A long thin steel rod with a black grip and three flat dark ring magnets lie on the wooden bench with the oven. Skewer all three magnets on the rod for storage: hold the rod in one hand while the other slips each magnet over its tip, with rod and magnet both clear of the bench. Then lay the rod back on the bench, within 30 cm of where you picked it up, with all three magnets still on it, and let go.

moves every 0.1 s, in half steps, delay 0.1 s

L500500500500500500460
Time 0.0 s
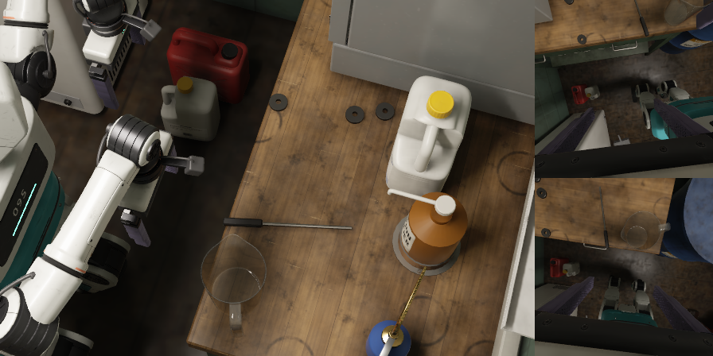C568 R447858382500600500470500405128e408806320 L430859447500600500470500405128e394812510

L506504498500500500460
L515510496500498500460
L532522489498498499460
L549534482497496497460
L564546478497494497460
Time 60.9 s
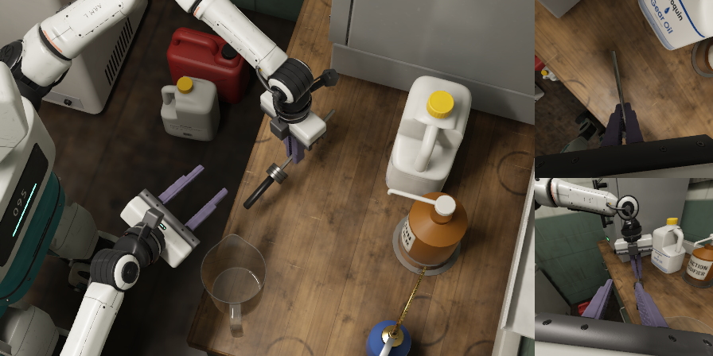C568 R469870398552543573571524434048e405843279 L507906424502599490570491429007e447819476

L502540491486478525500
L500542492489482520500
L500544494492488515500
L501542496494492510500
L499536498
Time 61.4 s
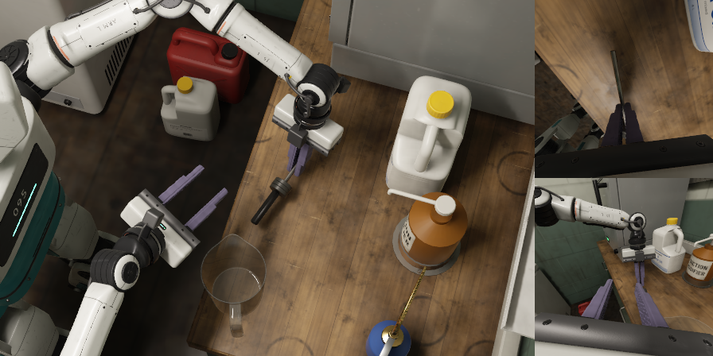C568 R469870398552543573571525434048e405843279 L508918422485597479581500441007e454830471

L500524500e504504493
L498512501e502496493
L499504498
L496504495
L493502491
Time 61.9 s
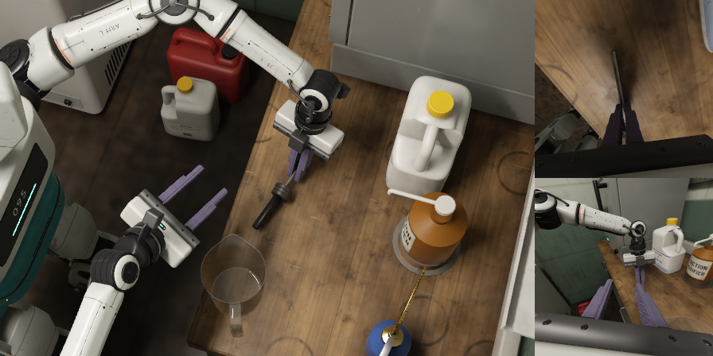C568 R469869398552543573571525435048e405842279 L507923422485597479582500442007e455832469

L490500486
L490500486
L493502490
L496500495
L497500497
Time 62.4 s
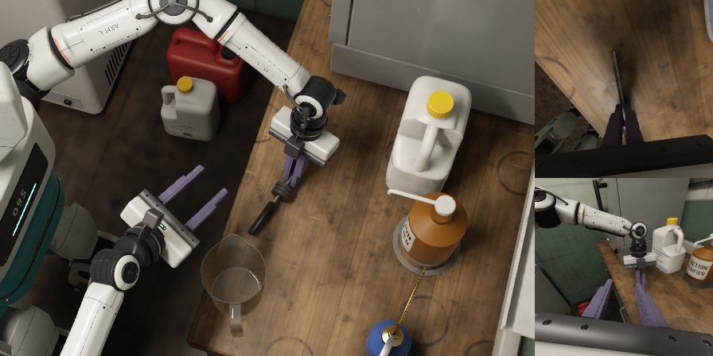C568 R469870398552543573571525435048e405843279 L505923419485597479582500442007e455831469

hold
hold
hold
L501500502500500500528
hold
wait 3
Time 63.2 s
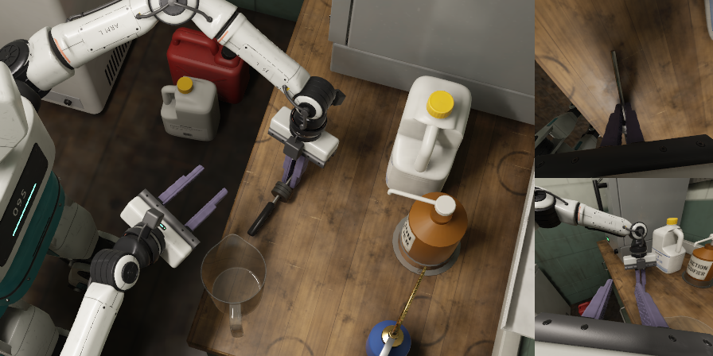C568 R469869398552543573571525435048e405842279 L505923419485597479582500442018e455831469

hold
L500496500
L500490500
L502478501
L504464505
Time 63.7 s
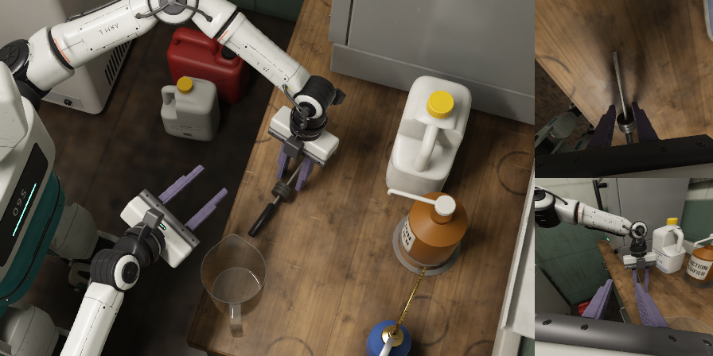C568 R469870398552543573571525435048e405842279 L505922419485597479582500442035e455831469

L504444507
L504428507
L506420507
L504424507
L504438505
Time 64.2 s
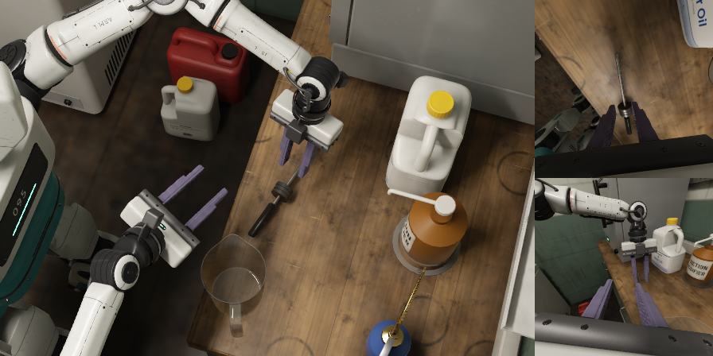C568 R469869398552543573572525435048e405842279 L506906420485597479582500442035e452824470

L503458503
L501476502
hold
hold
hold
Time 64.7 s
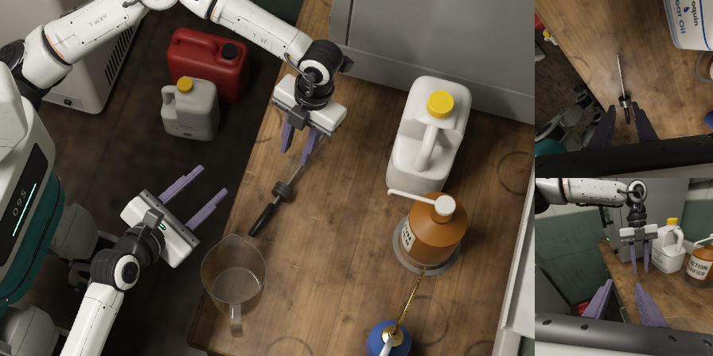C568 R469870398552543573571525435048e405843279 L507896421485597479582500442035e450821469

hold
hold
hold
hold
hold
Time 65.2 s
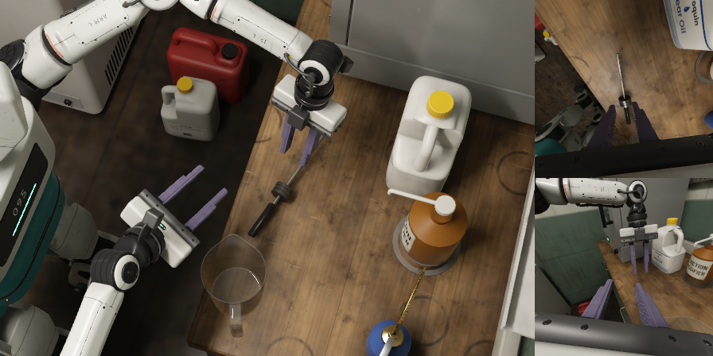C568 R469869398552543573571525435048e405842279 L507896421485597479582500442035e450821469

hold
hold
hold
hold
hold
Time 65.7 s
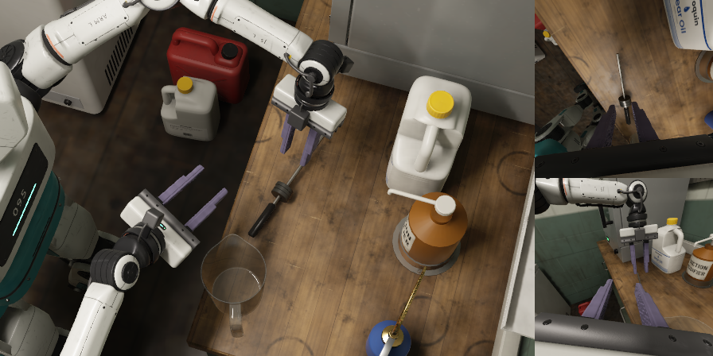C568 R469869398552543573571525435048e405842279 L507896421485597479582500442035e450821469

done
